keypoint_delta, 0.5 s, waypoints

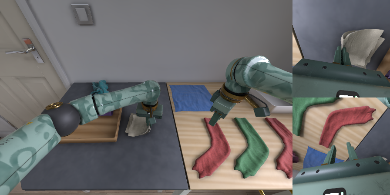R 266 367 281, 0 100 1, -76 1 -65, 35. L 15 486 347, 0 100 0, -99 0 14, 3. Base. Head 0 42. Camera 501, 0 67 74, 100 0 0

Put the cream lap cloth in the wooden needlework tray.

R500500500 L491475498495499500504499500 B500500500
